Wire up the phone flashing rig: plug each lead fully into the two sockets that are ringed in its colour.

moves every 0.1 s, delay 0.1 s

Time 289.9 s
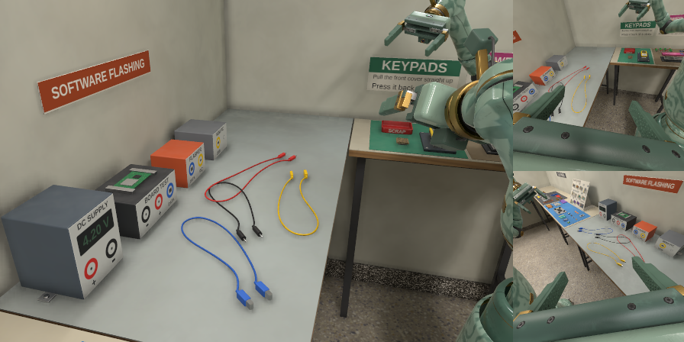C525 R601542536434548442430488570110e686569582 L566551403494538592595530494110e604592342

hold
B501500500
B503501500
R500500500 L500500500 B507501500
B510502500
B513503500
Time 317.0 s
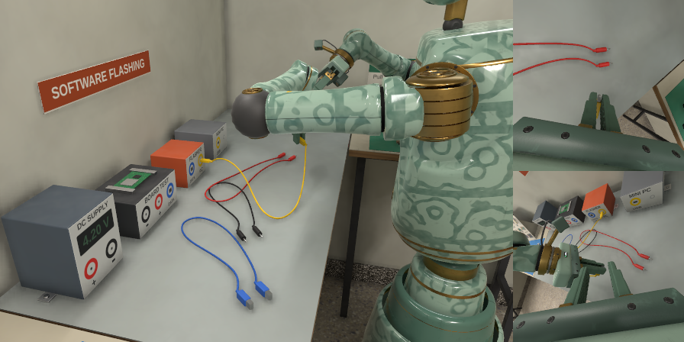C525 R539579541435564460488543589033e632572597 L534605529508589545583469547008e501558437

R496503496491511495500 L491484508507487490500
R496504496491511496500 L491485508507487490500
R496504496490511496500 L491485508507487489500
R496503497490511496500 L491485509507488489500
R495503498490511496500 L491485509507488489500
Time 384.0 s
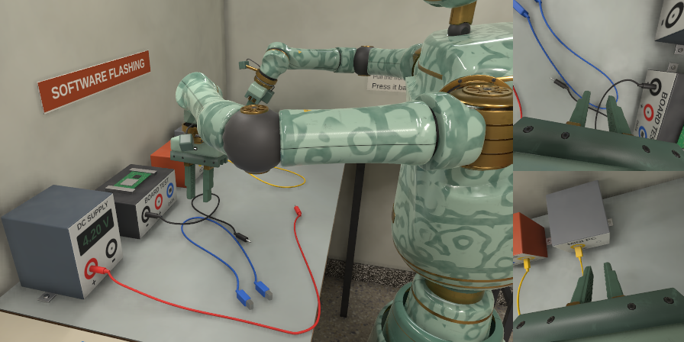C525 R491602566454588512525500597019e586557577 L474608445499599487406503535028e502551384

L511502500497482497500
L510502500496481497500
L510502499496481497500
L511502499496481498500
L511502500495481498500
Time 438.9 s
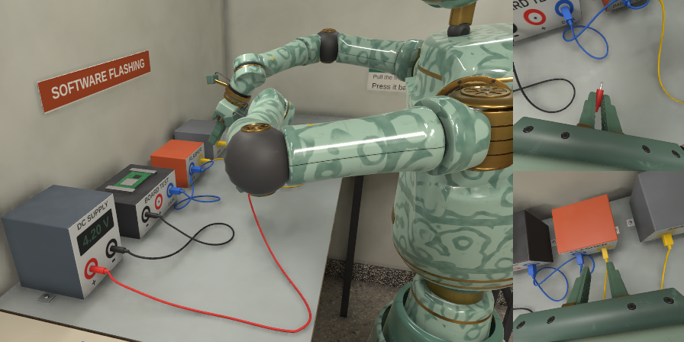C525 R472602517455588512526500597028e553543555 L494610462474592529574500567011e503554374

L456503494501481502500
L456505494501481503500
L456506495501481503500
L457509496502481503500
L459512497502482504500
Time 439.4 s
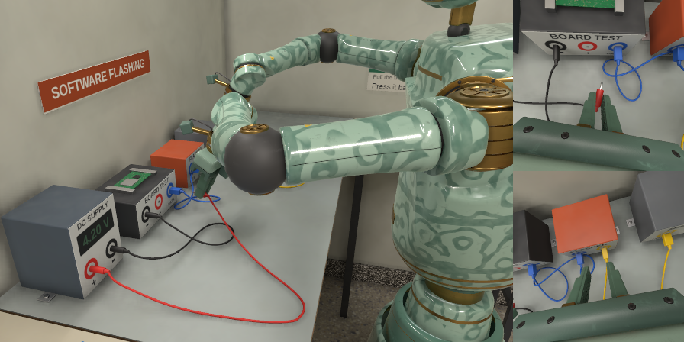C525 R472602517455588512526500597028e553543555 L469613459463591518545501589011e503556377

L468513499502485504500
L479511501501489503500
L491506501
L498502500
L501500500
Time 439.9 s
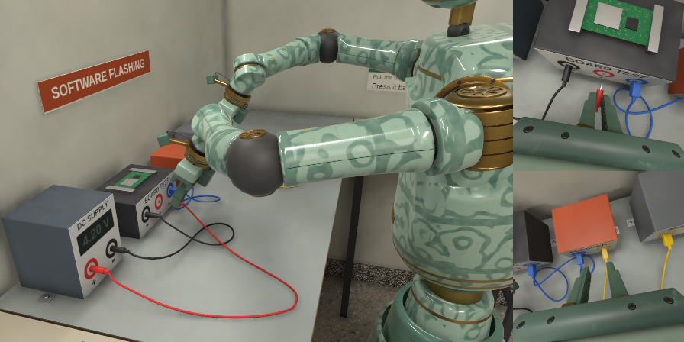C525 R472602517455588512526500597028e553543555 L457619459456589511526500597011e503560384

hold
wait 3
L501499501
hold
L501499500
hold
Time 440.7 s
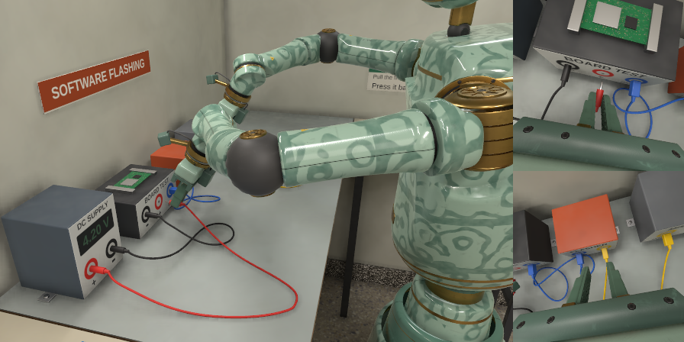C525 R472602517455588512526500597028e553543555 L457619459456589512526500596011e503560384

hold
L498500500
L495501500
L495501501
L495500501501501501500
L495499501
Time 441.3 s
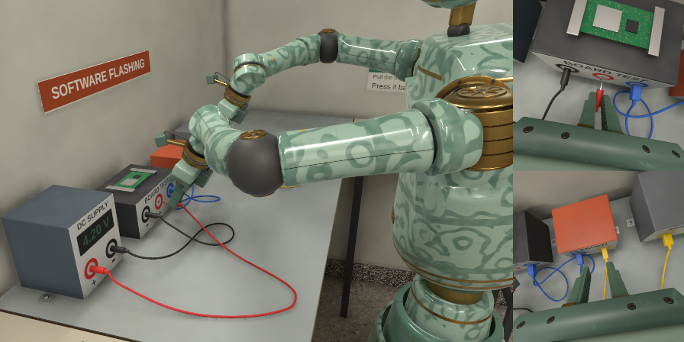C525 R472602517455588512526500597028e553543555 L455620460456589512526500596011e503560385

L496499500
L496499501
L495499501
L495500501
L495499501
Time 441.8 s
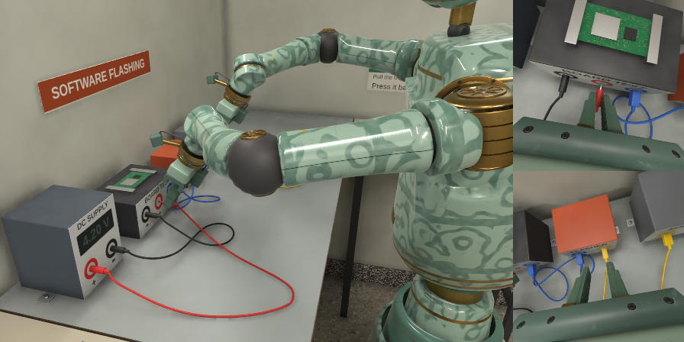C525 R472602517455588512526500597028e553543555 L453620460456589513527500596011e503561386

L496499501500500501500
R500500500
hold
hold
L496499501
L493500501
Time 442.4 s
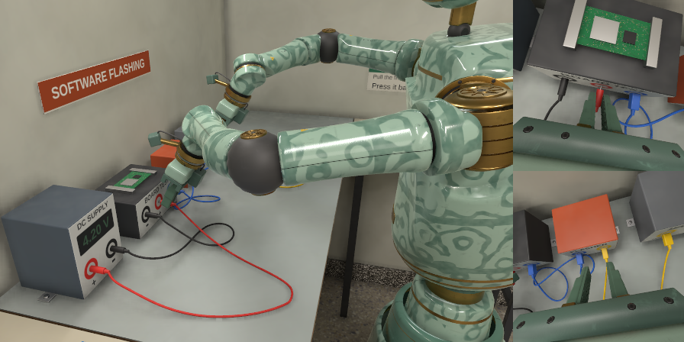C525 R472602517455588512526500597028e553543555 L452620460456589513527500596011e503561387

L491500502501500502500
L489500502501500503500
L488500502
L489500502
hold
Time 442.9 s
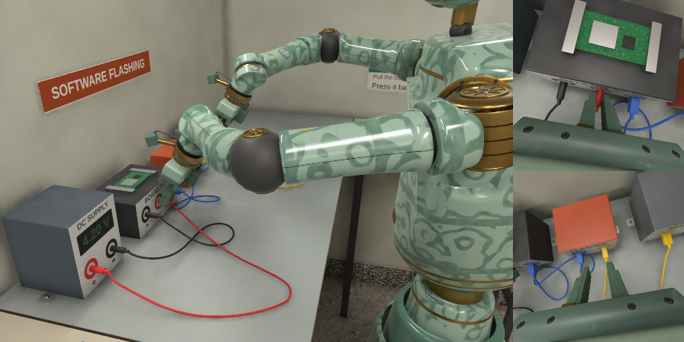C525 R473601516455588512526500597028e553543555 L450620461457589513527500596011e503561388

hold
L493500501501500503500
L497499500500500502500
L500499499500500501500
L501499499
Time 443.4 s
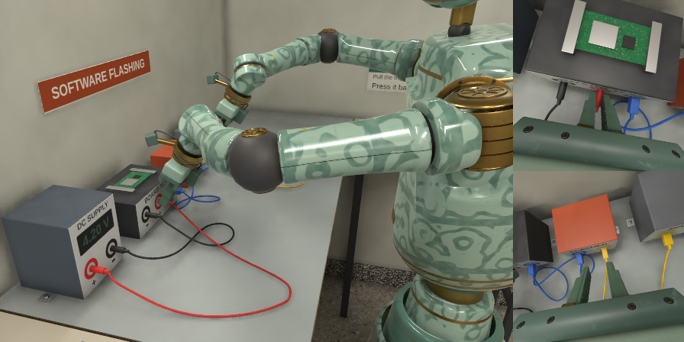C525 R472602517455588512526500597028e553543555 L450620461456589512527500596011e503561388

hold
hold
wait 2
L501498499
L502498498
hold
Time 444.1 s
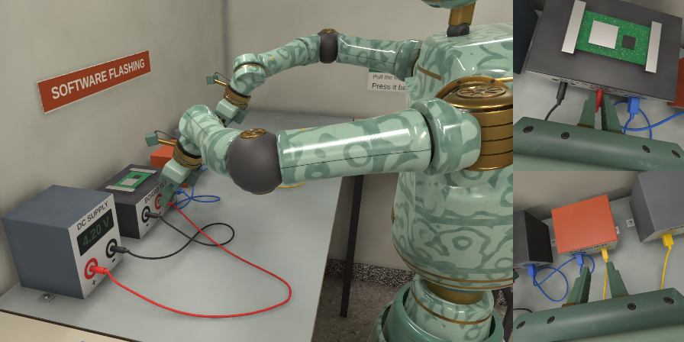C525 R472602517455588512526500597028e553543555 L450620461456589513527500596011e503561388

hold
L501498498500499500514
hold
L503493498
L506488498
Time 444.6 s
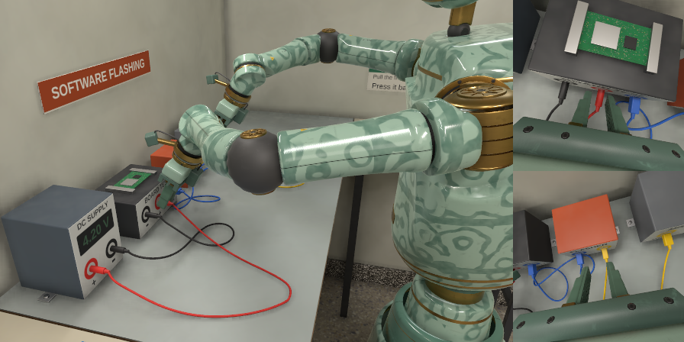C525 R472602517455588512526500597028e553543555 L450619460456589513527499596025e503561387

L511480498
L516472496500500500535
L524468494
L533468492
L539471490
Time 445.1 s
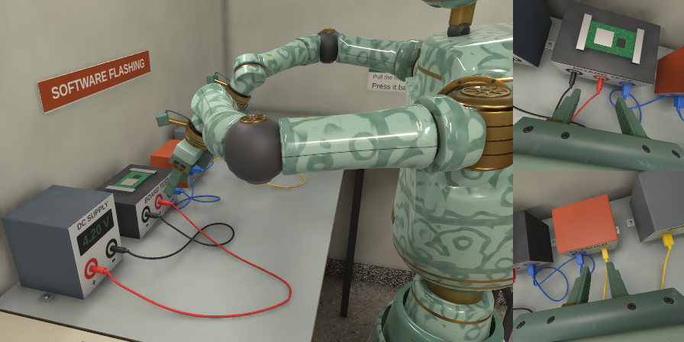C525 R472602517455588512526500597028e553543555 L459606458456589513527500596060e502554382

L540475490
L526485494
L510495498
hold
hold
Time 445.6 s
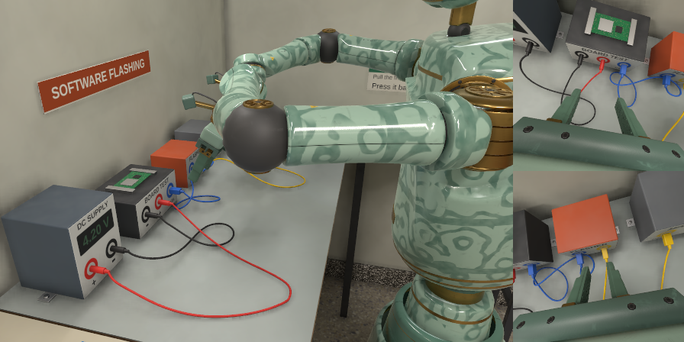C525 R472602517455588512526500597028e553543555 L472598455456589512527500596060e503547375

hold
hold
L500500500
hold
hold
hold
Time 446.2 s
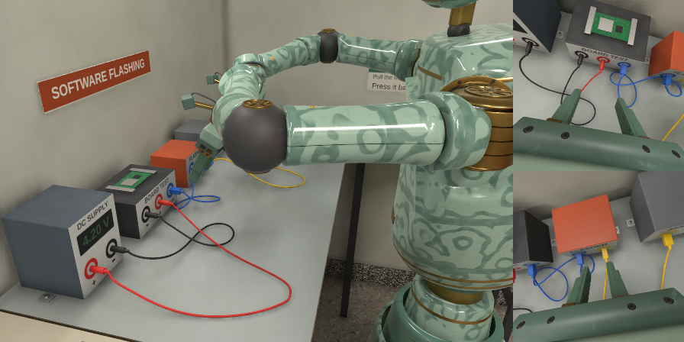C525 R472602517455588512526500597028e553543555 L472598455456589512527500596060e503547375

hold
hold
hold
hold
hold
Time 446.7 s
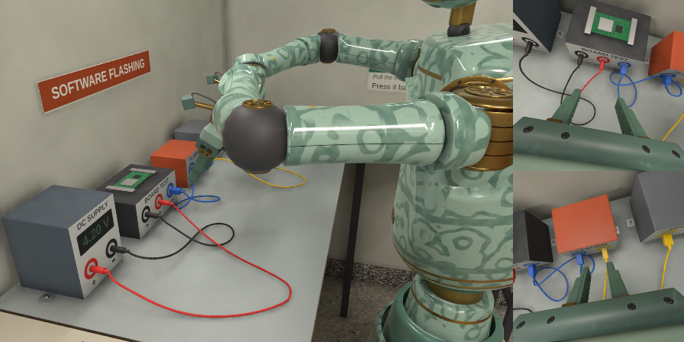C525 R472602517455588512526500597028e553543555 L472598455456589512527500596060e503547375

hold
hold
hold
hold
hold
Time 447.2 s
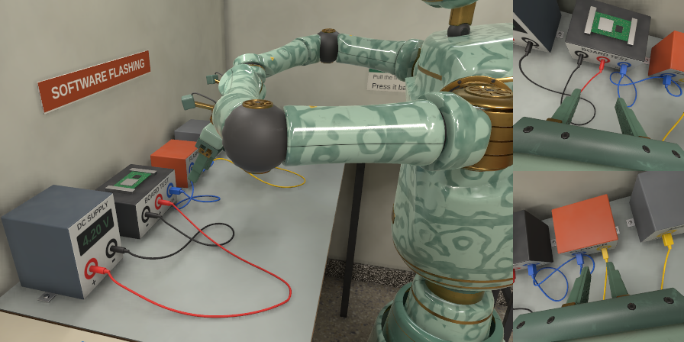C525 R472602517455588512526500597028e553543555 L472598455456589512527500596060e503547375

done
